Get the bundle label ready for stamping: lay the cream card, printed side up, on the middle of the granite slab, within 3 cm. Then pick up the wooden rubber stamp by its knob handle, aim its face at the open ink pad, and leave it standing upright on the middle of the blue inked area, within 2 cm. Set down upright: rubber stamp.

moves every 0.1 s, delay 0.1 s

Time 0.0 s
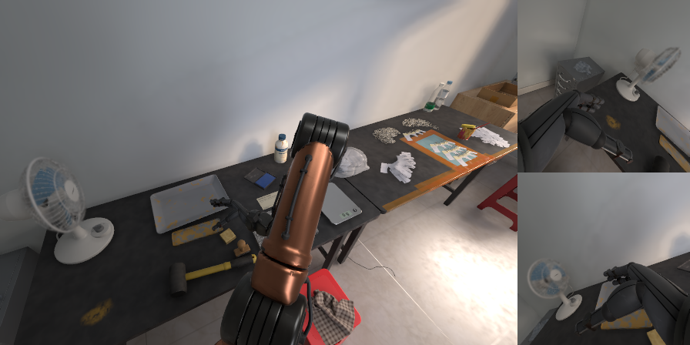C543 R468638355404518481480496598081t513490603i518589604m503590605r489590602e531560341 L379640252530534589592465482081t513510603i518411604m503411605r489410602e414549189

hold
Rm500499500
Ri498500500m500484499r500491501
Ri496500500m500463488r500464495
Ri496500500m501454468r502447472
Rm502466464r502458456
Rm501485474r502482465
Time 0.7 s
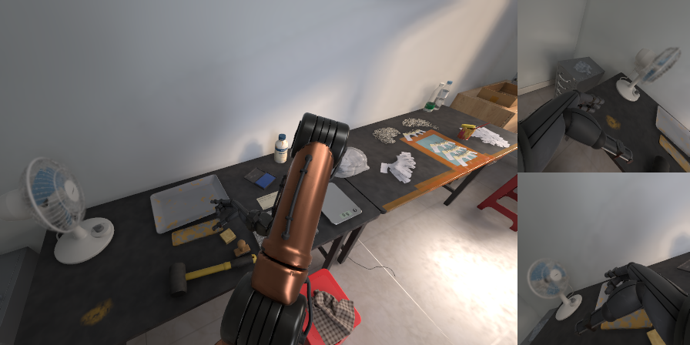C543 R468638355404518481480496598064t513490603i514589604m504544583r490542585e531560341 L379640252530534589592465482081t513510603i518411604m503411605r489410602e414549189

Rm501496489r501497483
Rm500499494r500499494
Rt500501500i499498500m500500496r500500495
R505504507501500496500t500508501i499491499
R512512518503499491500t500509500i500489494
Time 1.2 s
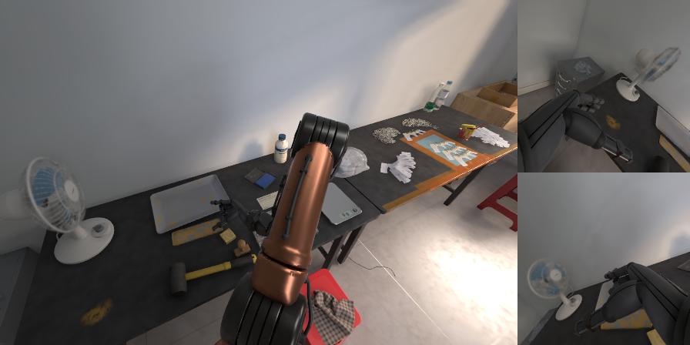C543 R468639355404519481480496598058t513491603i513585605m505537563r492533556e531560341 L379640252530534589592465482081t513510603i518411604m503411605r489410602e414549189

R517518526504498487500t500508497i500496497
R520521530505498484500t500506495i500498495
R521521532505498483500t500504494i500499497
R521521532505498483500t500503501i500496499
R521522531505498483500t500500499i500500499
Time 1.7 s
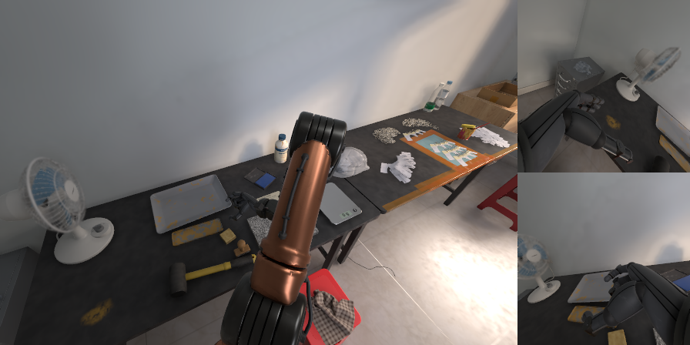C543 R478650370413545480475494597041t513503599i513575599m505537562r492533555e530559341 L379640252530534589592465482081t513510603i518411604m503411605r489410602e414549189

R520522531505498483500t499500498
R520522532505498483500
R520522531506498484500
R520522531506498484500
R520522531505498483500
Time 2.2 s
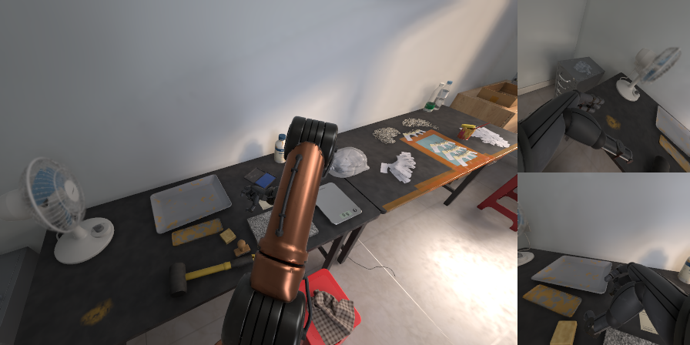C543 R490663387432571482469493595040t512503597i513575599m505537562r492533555e528563344 L379640252530534589592465482081t513510603i518411604m503411605r489410602e414549189

R520522531505498483500
R520523531505498483500
R520523531505498483500
R520523531506498483500e497519509
R520523531506499483500
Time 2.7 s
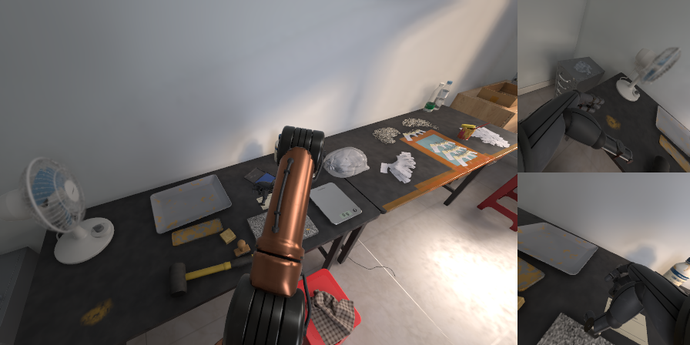C543 R502676404458590487463496593041t512503597i513575599m505537562r492533555e525571349 L379640252530534589592465482081t513510603i518411604m503411605r489410602e414549189

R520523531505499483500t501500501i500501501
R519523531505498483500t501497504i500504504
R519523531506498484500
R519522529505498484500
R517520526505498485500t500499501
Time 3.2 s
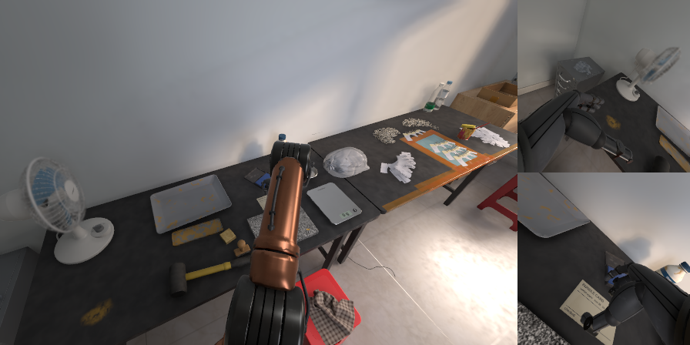C543 R514689421488599495458499591045t513500601i513579602m505537562r492533555e521584354 L379640252530534589592465482081t513510603i518411604m503411605r489410602e414549189

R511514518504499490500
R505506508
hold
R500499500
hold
